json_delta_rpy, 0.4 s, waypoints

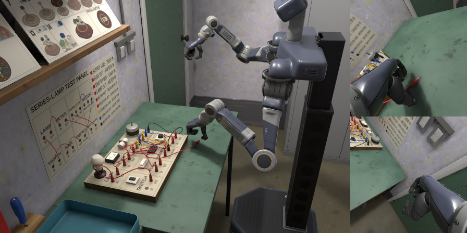R 555 -264 270, 1 0 -100, 90 43 1, 10, tips 17 29 106, 17 65 108, 6 44 74, -10 40 66, -22 39 59. L 424 193 38, 0 0 -100, -89 45 0, 32, tips 16 -15 108, 16 -79 109, 6 -44 74, -10 -40 66, -22 -39 59. Base. Camera 122 1402 874, 28 -82 -50, -95 -30 -5

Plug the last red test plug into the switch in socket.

{"right": {"position": {"x": 0.1, "y": 0.0, "z": 0.0}, "thumb": {"thumb_x": -0.4, "thumb_y": 0.4, "thumb_z": 0.1}, "index": {"index_x": -0.2, "index_y": -0.2, "index_z": -0.1}, "middle": {"middle_x": 0.0, "middle_y": 0.1, "middle_z": 0.2}, "ring": {"ring_x": 0.0, "ring_y": 0.1, "ring_z": -0.1}, "little": {"little_x": 0.2, "little_y": 0.1, "little_z": -0.2}}, "left": {"position": {"x": -3.7, "y": 13.6, "z": -10.9}, "rotation": {"roll": 0.1, "pitch": 0.1, "yaw": 4.5}, "grip": 0.12, "thumb": {"thumb_x": 1.8, "thumb_y": -14.7, "thumb_z": -1.5}, "index": {"index_x": 1.4, "index_y": 12.7, "index_z": -1.5}, "middle": {"middle_x": 0.0, "middle_y": -0.1, "middle_z": 0.0}, "ring": {"ring_x": 0.0, "ring_y": -0.1, "ring_z": 0.4}, "little": {"little_x": 0.2, "little_y": 0.0, "little_z": -0.5}}, "base": {"forward": 0.0, "left": -0.1, "turn_left": 0.0}}
